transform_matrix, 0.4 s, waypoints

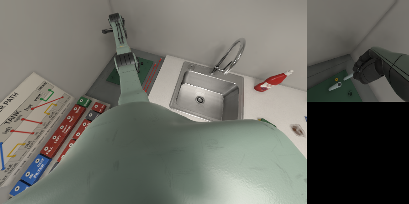R 932 -46 1051, 0 -1 -100, 98 -18 0, 1, tips 20 46 148, 31 65 149, 8 68 149, -14 51 68. Base. Camera 86 -20 1641, 38 -14 -91, -34 -94 0
matrix: 0.179 0.984 -0.001 0.932 0.984 -0.179 -0.006 -0.046 -0.006 0.000 -1.000 1.051; gripper: 0.001; thumb: 0.020 0.046 0.148; index: 0.031 0.065 0.149; middle: 0.008 0.068 0.149; ring: -0.014 0.051 0.068
base: 0.000 0.000 0.000

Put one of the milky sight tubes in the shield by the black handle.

matrix: 0.178 0.984 -0.001 0.932 0.984 -0.178 -0.006 -0.046 -0.006 0.000 -1.000 1.065; gripper: 0.000; thumb: 0.020 0.056 0.145; index: 0.030 0.061 0.149; middle: 0.007 0.062 0.147
